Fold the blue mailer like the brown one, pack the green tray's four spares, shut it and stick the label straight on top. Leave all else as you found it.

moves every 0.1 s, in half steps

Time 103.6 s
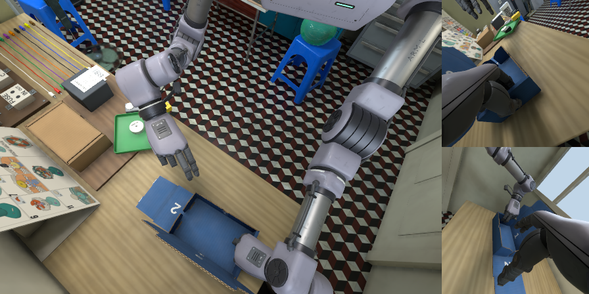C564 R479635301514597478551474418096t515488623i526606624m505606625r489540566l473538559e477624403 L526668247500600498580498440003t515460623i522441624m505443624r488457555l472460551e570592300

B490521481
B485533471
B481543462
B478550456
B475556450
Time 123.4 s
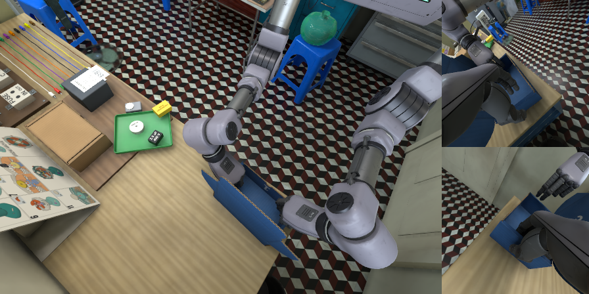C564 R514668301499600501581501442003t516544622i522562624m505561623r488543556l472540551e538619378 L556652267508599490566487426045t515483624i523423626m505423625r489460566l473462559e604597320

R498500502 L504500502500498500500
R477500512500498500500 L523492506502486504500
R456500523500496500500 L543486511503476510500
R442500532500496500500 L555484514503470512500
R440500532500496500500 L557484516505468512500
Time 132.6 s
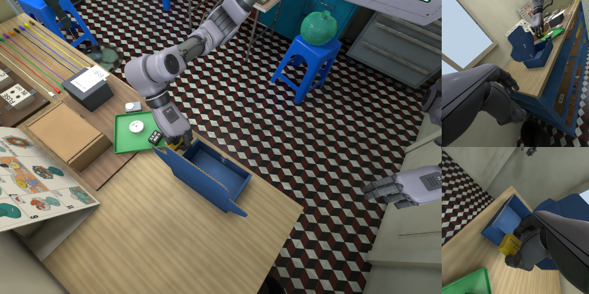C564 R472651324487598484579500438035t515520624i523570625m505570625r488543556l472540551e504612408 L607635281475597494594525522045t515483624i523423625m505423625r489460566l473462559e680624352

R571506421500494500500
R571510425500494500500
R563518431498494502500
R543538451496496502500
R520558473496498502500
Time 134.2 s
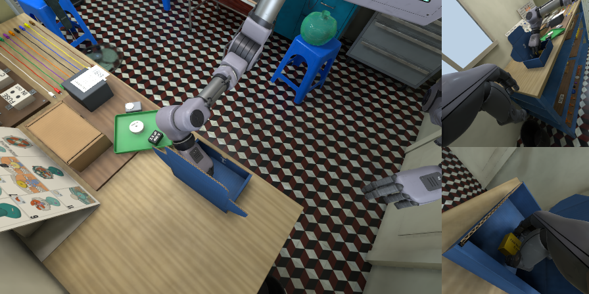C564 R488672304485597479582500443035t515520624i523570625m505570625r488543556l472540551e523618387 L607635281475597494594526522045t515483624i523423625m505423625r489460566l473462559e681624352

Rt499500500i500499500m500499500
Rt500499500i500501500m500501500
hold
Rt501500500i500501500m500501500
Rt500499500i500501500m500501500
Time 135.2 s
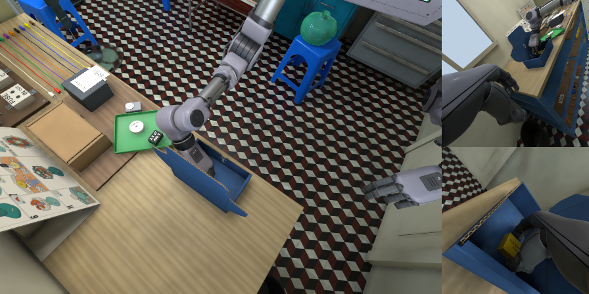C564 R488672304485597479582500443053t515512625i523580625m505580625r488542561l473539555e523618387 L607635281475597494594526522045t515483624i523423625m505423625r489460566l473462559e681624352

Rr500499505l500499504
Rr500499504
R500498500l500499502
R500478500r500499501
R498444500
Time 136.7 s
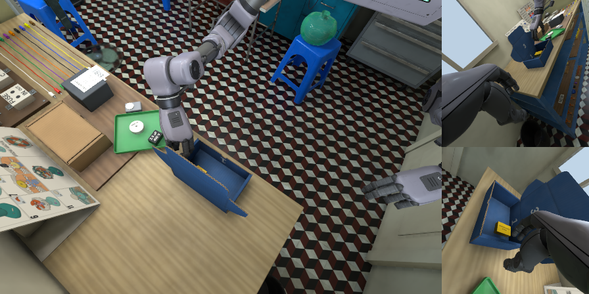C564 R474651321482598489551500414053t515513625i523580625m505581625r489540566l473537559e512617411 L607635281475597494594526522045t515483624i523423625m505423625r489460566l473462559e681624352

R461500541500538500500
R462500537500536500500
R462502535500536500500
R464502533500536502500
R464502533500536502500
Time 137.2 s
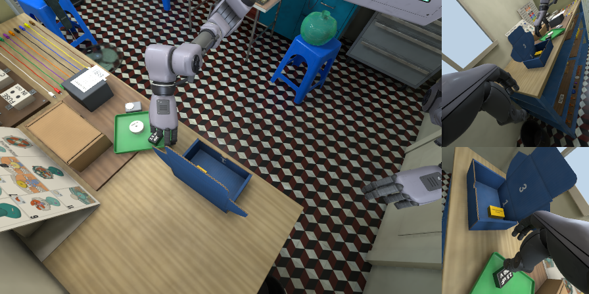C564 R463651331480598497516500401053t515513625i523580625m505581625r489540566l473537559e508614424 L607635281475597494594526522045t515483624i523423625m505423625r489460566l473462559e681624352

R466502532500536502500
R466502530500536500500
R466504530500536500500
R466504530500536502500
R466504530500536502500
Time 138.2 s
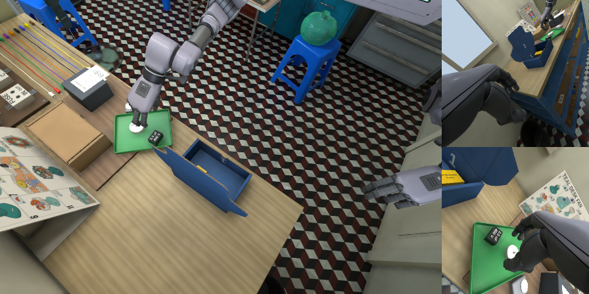C564 R445653348482598509452499412053t515513625i523580625m505581625r489540566l473537559e507611434 L607635281475597494594526522045t515483624i523423625m505423625r489460566l473462559e681624352

R466504532500536500500
R464502533500536500500
R464502531502538500500
R464502531502536500500
R464502531500536502500
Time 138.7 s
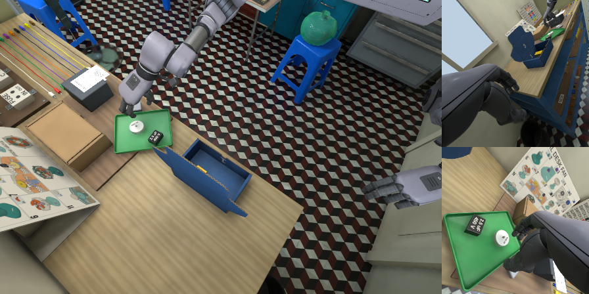C564 R436653357486598515427500432053t515513625i523580625m505581625r489540566l473537559e506610434 L607635281475597494594526522045t515483624i523423625m505423625r489460566l473462559e681624352

R464502533500536502500
R466504532500536500500
R464504531500536500500
R464502531502538500500
R464502533502538502500
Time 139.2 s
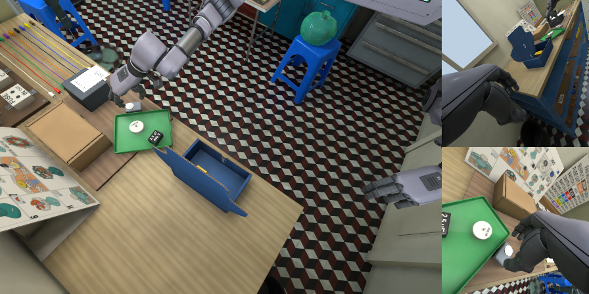C564 R428654365492598519410500457053t515513625i523580625m505581625r489540566l473537559e504609432 L607635281475597494594526522045t515483624i523423625m505423625r489460566l473462559e681624352

R466502530500536502500
R474502526500528500500
R487500513
hold
hold
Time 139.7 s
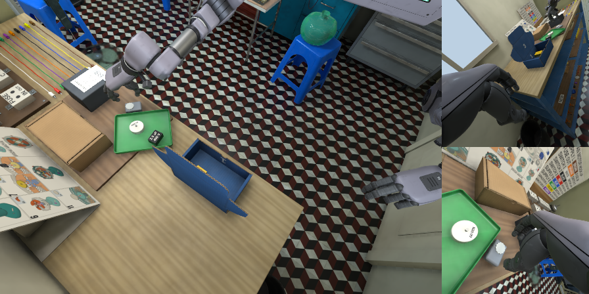C564 R423654370495598520403500475053t515513625i523580625m505581625r489540566l473537559e502608429 L607635281475597494594526522045t515483624i523423625m505423625r489460566l473462559e681624352

R498524504500502500500t500499500i500502500m500502500
R495544508500506500500t500495500i501506500m500505500
R495554508t500492500i501509500m500508500
R494548506500504502500t500492500i501508500m500508500
R496540504
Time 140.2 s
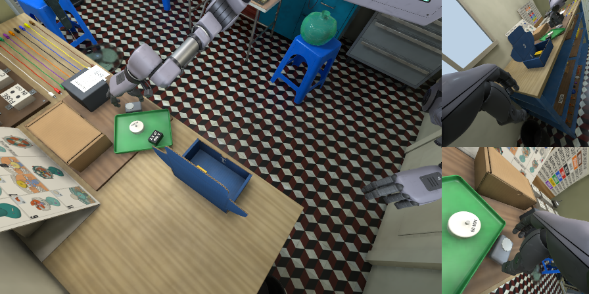C564 R421665371496598520402500479069t515505625i524589625m505589625r489540566l473537559e505611426 L607635281475597494594526522045t515483624i523423625m505423625r489460566l473462559e681624352

R500530502
R500528500
R500526500
R500514500
hold
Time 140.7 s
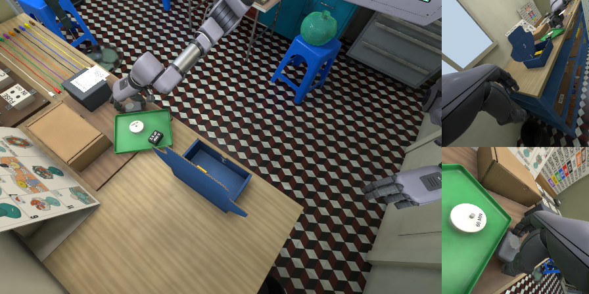C564 R422671371495598520402500479072t515504625i524590625m505590625r489540566l473537559e507613423 L607635281475597494594526522045t515483624i523423625m505423625r489460566l473462559e681624352

hold
R500500500
hold
Rt500502500i500497500m500497500
Rt500504500i500495500m500495500
Rm500495500
Rt500504500i500495500m500495500
Rt500503500i500495500m500495500
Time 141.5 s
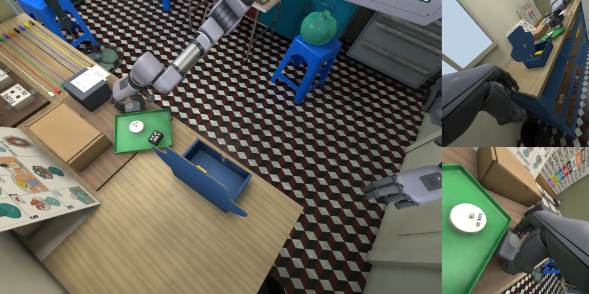C564 R422671371495598520402500479062t515508625i524584625m505584625r489540566l473537559e507613423 L607635281475597494594526522045t515483624i523423625m505423625r489460566l473462559e681624352

Rt500503500i500495500m500495500
Rt500503500i500495500m500495500
Rt500499500i500495500m500499500
Rt500501500i500499500
Rt501507500i500499500m500498500r500500499l500500499
Rt501513500i500497500m500495499r500500497l500500498
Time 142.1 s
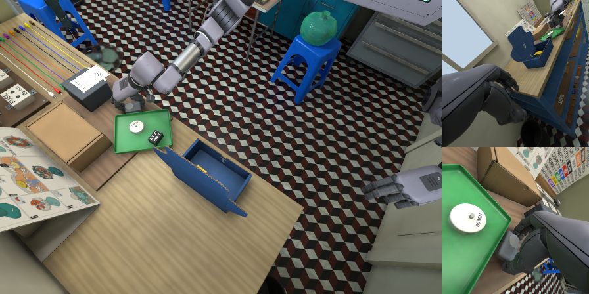C564 R422671371495598520402500479058t515507625i523580626m505581625r489540566l473537559e507613423 L607635281475597494594526522045t515483624i523423625m505423625r489460566l473462559e681624352

Rt501514499i500495500m500493499l500500497
Ri500494499r500500497
Rt501513499i499493499m500492498r500500497l500500498
Rl500500498
Rr500500497l500500498
hold
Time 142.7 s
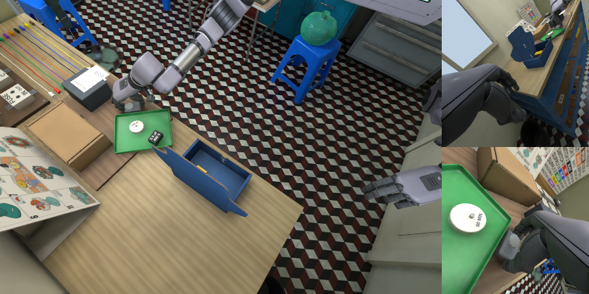C564 R422671371495598520402500479056t515510625i523580625m505580625r489540560l473537555e507613423 L607635281475597494594526522045t515483624i523423625m505423625r489460566l473462559e681624352

R500480500t500513499m500493499r500501497l500501498
R500444500
R504418496500494500500
R513414487500484500500r500501498l500501498
R524434476500476498500
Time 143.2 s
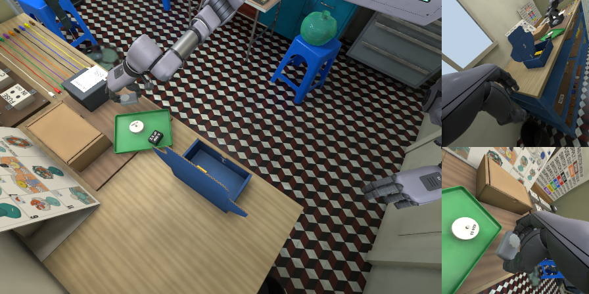C564 R423655370493598520404499472056t514510625i523580625m505581625r488541557l473539552e503609430 L607635281475597494594526522045t515483624i523423625m505423625r489460566l473462559e681624352

R532462470502468498500
R536486467502464500500t501513499r500502499l500501499
R538494467500462500500
R536498467498462498500
R536498467500462498500
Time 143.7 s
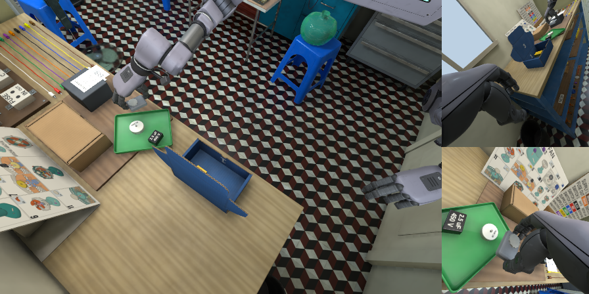C564 R432652362488598517416500445056t514510625i523580625m505581625r488543555l472540551e504608435 L607635281475597494594526522045t515483624i523423625m505423625r489460566l473462559e681624352

R536498467500462500500
R536500465498462500500
R536500467498462500500
R536498465500464500500
R536500465500462498500
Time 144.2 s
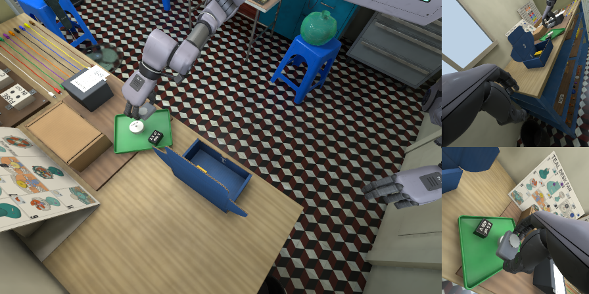C564 R442651352482598512442500418056t514510625i523580625m505581625r488543555l472540551e506609436 L607635281475597494594526522045t515483624i523423625m505423625r489460566l473462559e681624352

R536500465500462498500
R536498469500464500500
R536498467500464500500
R536498467500464498500
R534498468498462498500
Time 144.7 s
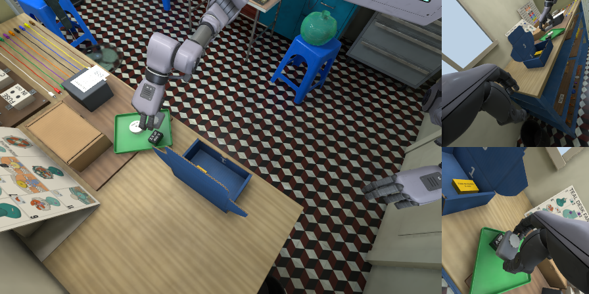C564 R451651343480598506472500404056t514510625i523580625m505581625r488543555l472540551e507611434 L607635281475597494594526522045t515483624i523423625m505423625r489460566l473462559e681624352

R536498467498462498500
R536498465500462500500
R536498465500462500500
R536500467500462498500
R534500470500464498500
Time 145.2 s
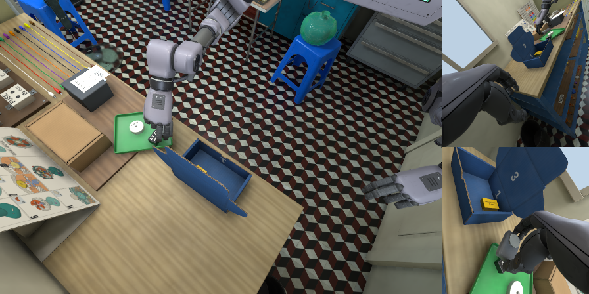C564 R460651334479598498507500400056t514510625i523580625m505581625r488543555l472540551e508613428 L607635281475597494594526522045t515483624i523423625m505423625r489460566l473462559e681624352

R534498468500464500500
R538498467500462500500
R542500467500462500500
R544500469500464498500
R546500469500462498500
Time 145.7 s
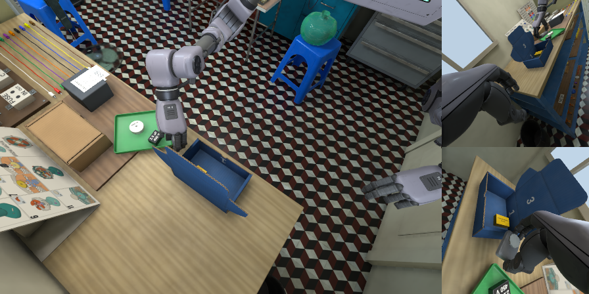C564 R471651326481598492540500408056t514510625i523580625m505581625r488543555l472540551e510616419 L607635281475597494594525522045t515483624i523423625m505423625r489460566l473462559e681624352

R550500470500462500500
R556500470500462500500
R560502470500464500500
R560502470500464498500
R560504470500462498500
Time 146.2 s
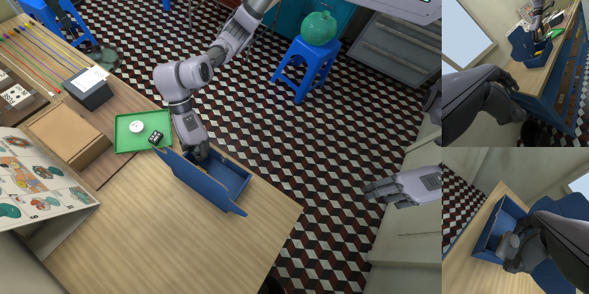C564 R484651318484598486565500424056t514510625i523580625m505581625r488543555l472540551e516619407 L607635281475597494594525522045t515483624i523423625m505423625r489460566l473462559e681624352

R560510470502462500500
R552526474502468500500
R535550484500480500500
R516568495500490500500
R506574500
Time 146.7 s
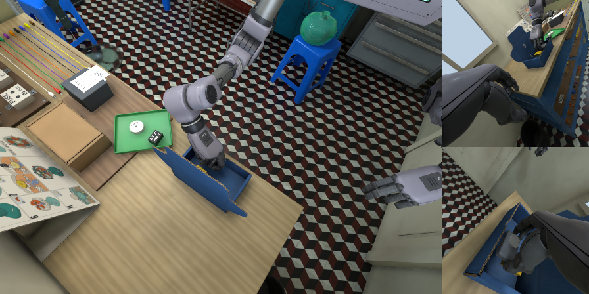C564 R496661313488598483582500442056t514510625i523580625m505581625r488543555l472540551e525622397 L607635281475597494594526522045t515483624i523423625m505423625r489460566l473462559e681624352

R500562500
R500542500
R500528500
R500520500
R500514500
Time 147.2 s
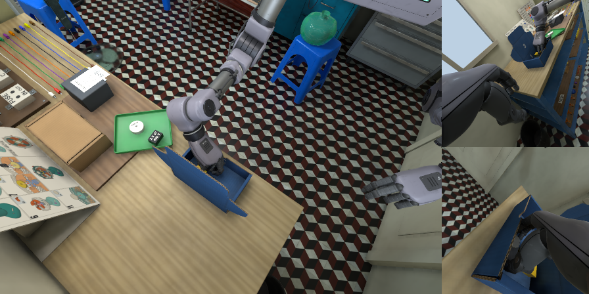C564 R496673313488598483582500442056t514510625i523580625m505581625r488543555l472540551e527622396 L607635281475597494594526522045t515483624i523423625m505423625r489460566l473462559e681624352

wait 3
Rt501507500i500497500m500496500
Rt500499500i500499500m500499500
Ri500501500m500501500
hold
Rt499500500i500502500m500502500
Rt500499500i500502500
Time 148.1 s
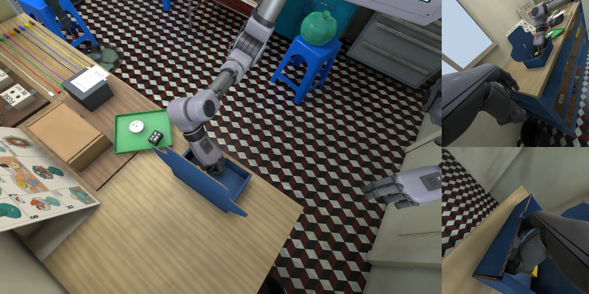C564 R496673313488598483582500442059t514508625i524581625m505582626r488543555l472540551e527622396 L607635281475597494594526522045t515483624i523423625m505423625r489460566l473462559e681624352

Rt500495500i501506500m500505500
Ri501509500m500506500r500498505l500499504
Rt501497500i501509500r500497506l501498505
Rt501501500i500504500r500499506l501498506
Ri500499500r500499505l500499505
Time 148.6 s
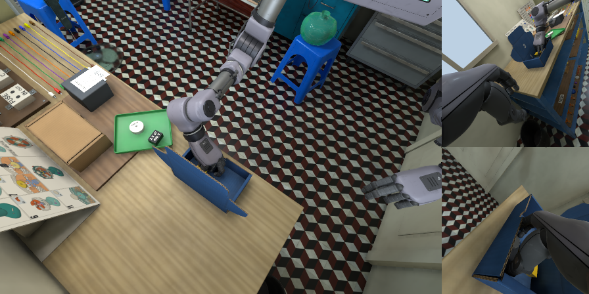C564 R496673313488598483582500442071t515504625i525591625m505588626r489541561l473538556e527622396 L607635281475597494594526522045t515483624i523423625m505423625r489460566l473462559e681624352

Rr500499505
R500480500l500500502
R500448500
R498422500
R496410500
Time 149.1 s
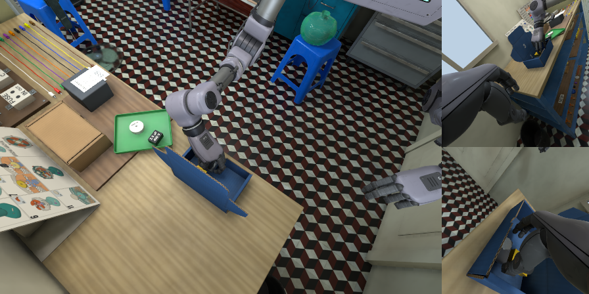C564 R496664313488598483582500442069t515505625i524589625m505588626r489540566l473537559e526622397 L607635281475597494594526522045t515483624i523423625m505423625r489460566l473462559e681624352

R479424510
R448446524500496500500
R420472538500494498500
R409488544500492498500
R409496544500492500500
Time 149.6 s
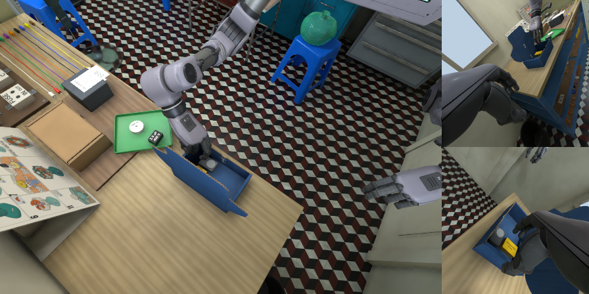C564 R481651320489598482584500445069t515505625i524589625m505588626r489540566l473537559e510615403 L607635281475597494594526522045t515483624i523423625m505423625r489460566l473462559e681624352

R411500544500492500500
R413502544500492500500
R409506546500490500500
R411510544500490500500
R411512546500490500500
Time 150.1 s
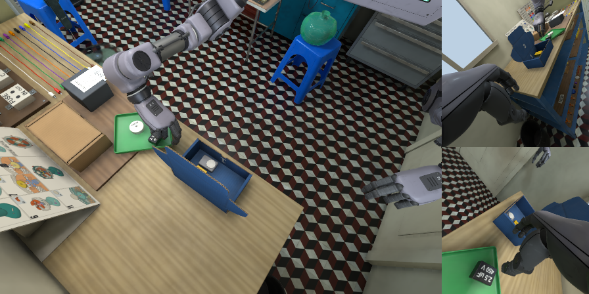C564 R458652331491598481588499453069t515505625i524589625m505588626r489540566l473537559e496604406 L607635281475597494594526522045t515483624i523423625m505423625r489460566l473462559e681624352

R430508537500492502500
R467504518
R494502504502498500500
hold
hold
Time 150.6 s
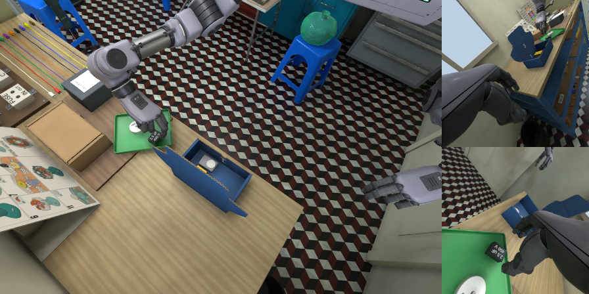C564 R449654336492598481590499456069t515505625i524589625m505588626r489540566l473537559e492600403 L608635281475597494594526522045t515483624i523423625m505423625r489460566l473462559e681624352

R500500500500500502500
hold
hold
R500516500t500502500i500496500m500497500
R498534502t500506500i499493500m500493500
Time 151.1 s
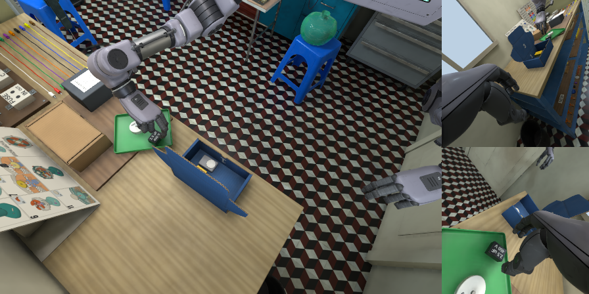C564 R449655336491598481590500456068t515505625i524588625m505588626r489540566l473537559e492600403 L607635281475597494594526522045t515483624i523423625m505423625r489460566l473462559e681624352

R500544504t500509500i499490500m500490500
R502540504t500510500i500495500m500495500
R502534502t500503500i500495500m500495500
R500530500t500503500
R500524500i500498500
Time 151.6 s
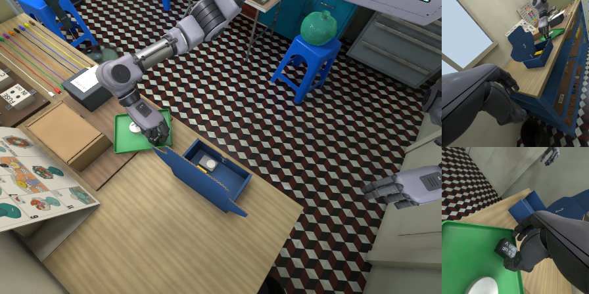C564 R449664337491598481590500456049t515514625i523578625m505578626r489540566l473537559e494601399 L607635281475597494594526522045t515483624i523423625m505423625r489460566l473462559e681624352

R500522500t500507499i500496500m500496499r500500498l500500499
R500522500t500501500i500499500m500500499r500500501l500500501
R500520500r500500501
R500512500t500498500m500502500l500500501
hold
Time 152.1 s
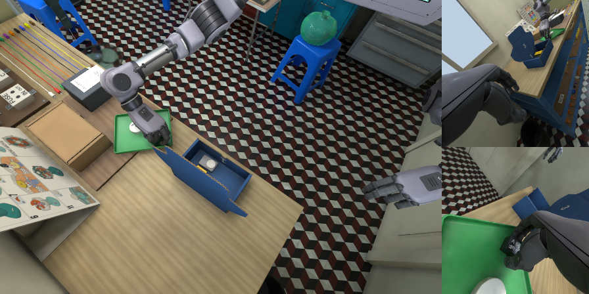C564 R449669337491598481590500456045t515517625i523577625m505577625r489540566l473537560e495601396 L607635281475597494594526522045t515483624i523423625m505423625r489460566l473462559e681624352

hold
hold
Rt500504500i500496500m500497500
Rt500505500i500495500m500496500
Rt500505500i500495500m500496500
Rt500504500i500495500m500496500
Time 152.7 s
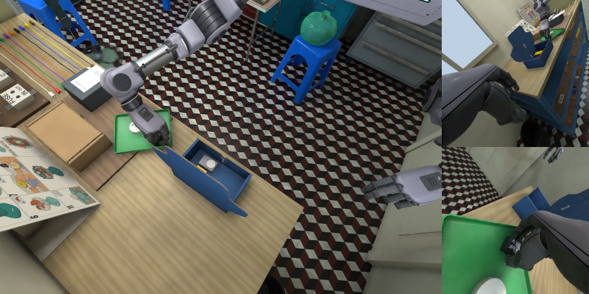C564 R449670337491598481590500456037t515521624i523572625m505573625r489540566l473537560e495601396 L607635281475597494594526522045t515483624i523423625m505423625r489460566l473462559e681624352

Rt500504500i500495500m500496500
Rt500504500i500495500m500496500
Rt500504500i500497500m500496501
Rt500499500i500500499m500496501
Rm500498500
Rt500506499i500496499m500499499r500500499l500500499
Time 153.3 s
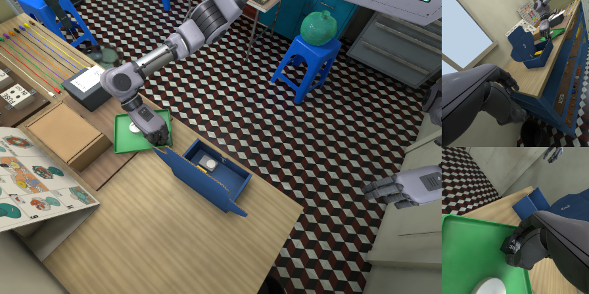C564 R449670337491598481590500456031t515522625i522569625m505568626r489540566l473537560e495601396 L607635281475597494594526522045t515483624i523423625m505423625r489460566l473462559e681624352

Rt501513497i499493499m500498498r500500497l500500497
Rt501516497i499492499m500496498
Rm500495498r500500497l500500497
Rt502513497m500494498r500500497l500500498
Rr500500497l500500498
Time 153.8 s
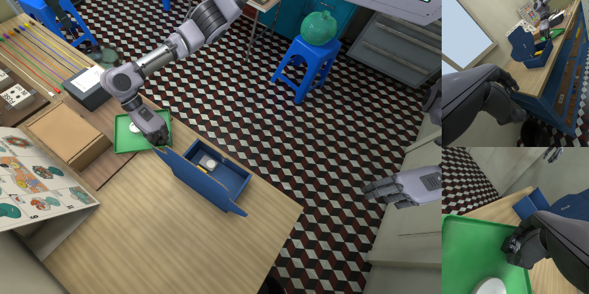C564 R449670337491598481590500456029t514525624i522568625m505569625r489540563l473537556e495601396 L607635281475597494594526522045t515483624i523423625m505423625r489460566l473462559e681624352

Rr500500497l500500498
hold
R500480500i499492498r500501497l500501498
R498446500
R504422496
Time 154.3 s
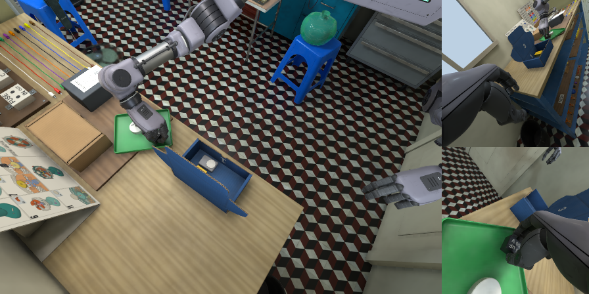C564 R449664337491598481590500456029t515525624i522568625m505568625r488541558l473538553e494601399 L608635281475597494594526522045t515483624i523423625m505423625r489460566l473462559e681624352

R517418489500502500500r500501498l500501498
R543432477500506500500
R570462463500508498500
R587488452500510498500
R596498445500510498500r500501500l500501499
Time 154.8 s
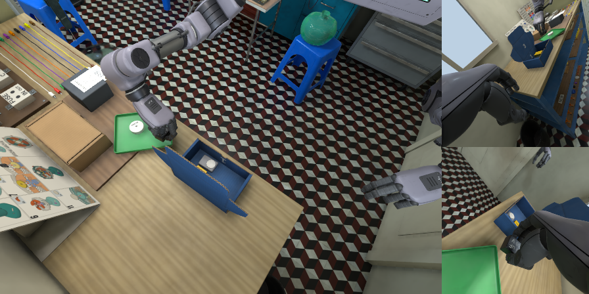C564 R462651330490598482587500451029t515524624i522568625m505568625r488542556l472539551e498606407 L607635281475597494594526522045t515483624i523423625m505423625r489460566l473462559e681624352

R595502447500508498500
R593502447498506500500
R591502450498506500500
R593502449500506498500
R591502450500504498500
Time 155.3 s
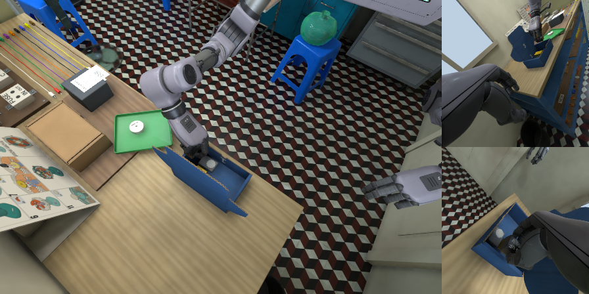C564 R484651318489598482584500446029t515524624i522568625m505568625r488543556l472540551e514617400 L607635281475597494594525522045t515483624i523423625m505423625r489460566l473462559e681624352

R593502447500504500500
R591506452500504500500
R587514454500506500500
R566532463
R539552479
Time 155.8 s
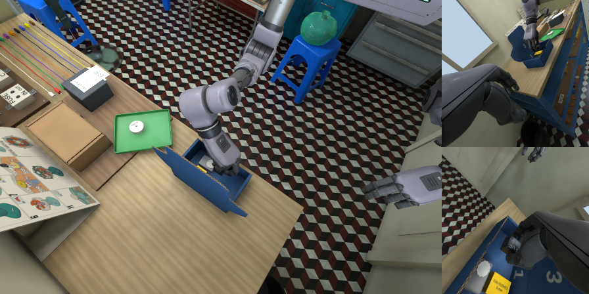C564 R507653305488598483582500442029t515524624i522568625m505568625r488543556l472540551e536623388 L607635281475597494594525522045t515483624i523423625m505423625r489460566l473462559e680624352

R514566493
R502570500
R500556500
R500536500
R500524500
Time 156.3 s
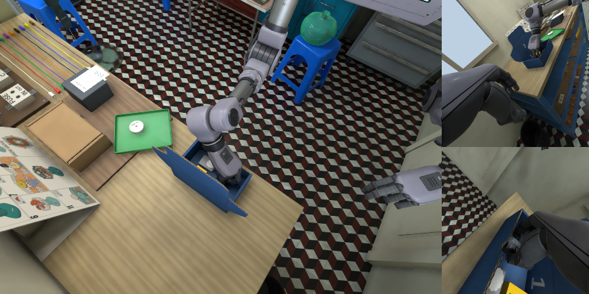C564 R510669303489598483582500442029t515524624i522568625m505568625r488543556l472540551e539623388 L607635281475597494594526522045t515483624i523423625m505423625r489460566l473462559e681624352

R498518500
R500514500
R500506500
hold
hold
Rt501506499i500496499m500498499
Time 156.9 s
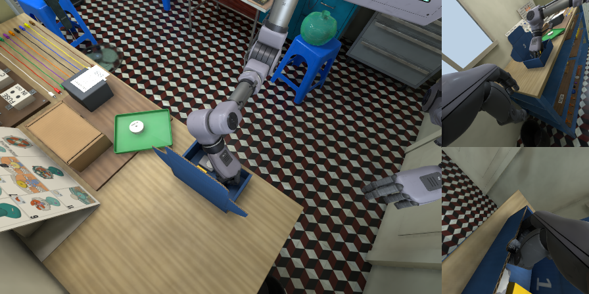C564 R510672303488598483582500442029t515524624i522568625m505568625r488543556l472540551e540623388 L607635281475597494594526522045t515483624i523423625m505423625r489460566l473462559e681624352

Rt499500500i500499500m500499500
R500498500t500499500i500501500m500501500
Ri500501500
Rt501500500i500501500m500501500
Rt500499500i500501500m500502500
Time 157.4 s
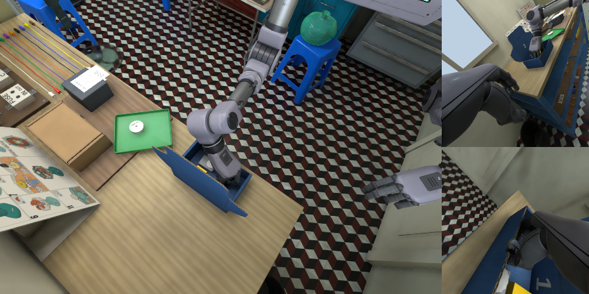C564 R510672303488598483582500442032t515522624i522569626m505570625r488543556l472540551e540623388 L607635281475597494594526522045t515483624i523423625m505423625r489460566l473462559e681624352

Rt500495500i500505500m500505500
Rt500493500i501508500m500507500r500498504l500499504
Rt500495500r500499505l501498506
Rr500499505l501498506
Rr500499506l500499505
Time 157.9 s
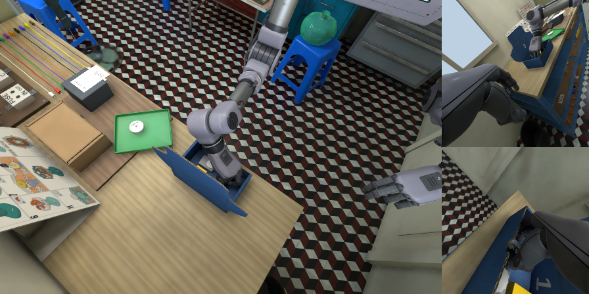C564 R510672303488598483582500442046t515516624i523577626m505577625r488541561l473538557e540623388 L607635281475597494594526522045t515483624i523423625m505423625r489460566l473462559e681624352

Rm500501500
Rr500499504l500500502
hold
R500480500
R500446500
